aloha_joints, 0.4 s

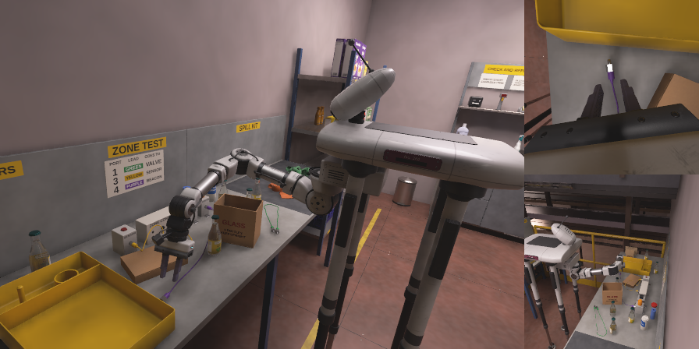R joints -1 104 -101 100 -79 61 172, 569 459 936, -3 29 -96, 96 27 5, 32. Torso joints 660. Base. Camera -13 1025 1562, 43 -85 -32, -88 -48 9
[-0.013, 1.812, -1.754, 1.743, -1.371, 1.056, 3.010, 0.29, 0.660, 0.000, 0.000, 0.000]

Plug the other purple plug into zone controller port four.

[-0.042, 1.833, -1.829, 1.733, -1.359, 0.977, 3.012, 0.29, 0.660, 0.000, 0.000, 0.000]
